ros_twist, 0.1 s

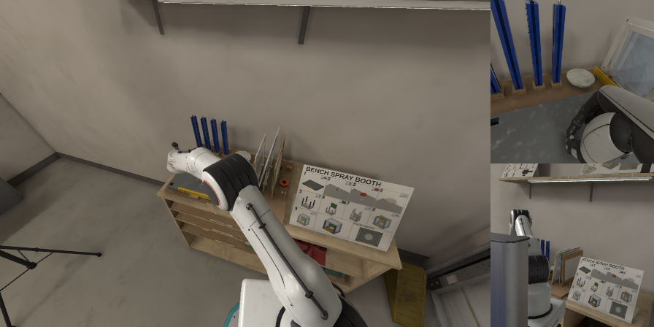R 695 455 82, 28 30 -91, 57 -81 -9, 0, tips 15 61 175, 24 86 175, 9 64 89, -14 61 80, -32 59 73. Base. Camera 24 166 821, 72 6 -70, 8 -100 0

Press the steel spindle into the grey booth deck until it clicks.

twist: {linear: {x: 0.000, y: 0.000, z: -0.012}, angular: {x: 0.00, y: 0.00, z: 0.00}}
gripper: {position: 0.000}
thumb: {thumb_x: 0.000, thumb_y: 0.000, thumb_z: 0.000}
index: {index_x: 0.000, index_y: 0.000, index_z: 0.000}
middle: {middle_x: 0.000, middle_y: 0.000, middle_z: 0.000}
ring: {ring_x: 0.000, ring_y: 0.000, ring_z: 0.000}
little: {little_x: 0.000, little_y: 0.000, little_z: 0.000}
cmd_vel: {linear: {x: 0.000, y: 0.000}, angular: {z: 0.00}}
